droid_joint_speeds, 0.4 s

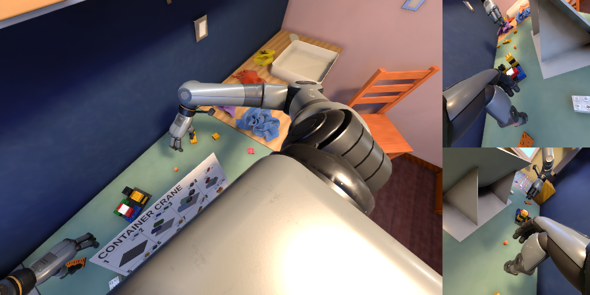R joints 29 59 -42 106 96 -68 -64, 478 -172 158, 0 1 -100, -17 99 1, 56, tips 17 10 124, 27 82 125, 6 83 125, -13 40 67. L joints -12 82 -26 119 97 -35 -55, 373 323 94, 0 0 -100, -44 90 0, 50, tips 17 -13 124, 27 -80 125, 6 -80 124, -13 -40 66. Torso joints 779. Base. Camera 101 -44 737, 38 -34 -86, -66 -75 0

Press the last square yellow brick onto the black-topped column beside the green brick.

[-0.20, 0.26, 0.29, -0.32, 0.33, -0.11, -0.46, 0.42, 0.000, 0.000, 0.000, 0.000, 0.000, 0.000, 0.000, 0.000, 0.000, 0.000, 0.000, 0.000, 0.00, 0.00, 0.00, 0.00, 0.00, 0.00, 0.00, 0.48, 0.000, 0.000, 0.000, 0.000, 0.000, 0.000, 0.000, 0.000, 0.000, 0.000, 0.000, 0.000, 0.000, 0.000, 0.000, 0.000]
